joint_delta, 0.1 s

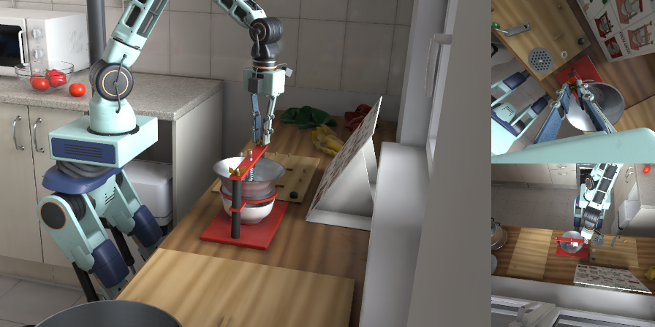R joints -41 25 -53 107 23 60 -92, 475 -12 207, 0 0 -100, 94 -34 0, 17. Torso joints 346. Base. Camera 794 -1444 663, -23 91 -34, 97 26 3

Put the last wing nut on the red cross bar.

R472520457499529508708493 B500500500
